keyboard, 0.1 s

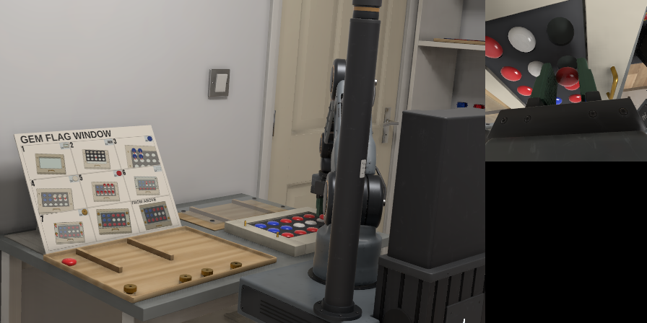R 269 498 1985, 0 100 0, 68 0 -73, 31. Base. Camera 561, 1 18 98, 100 -7 0

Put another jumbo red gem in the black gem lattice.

> a1 f7 e1 j1 x5
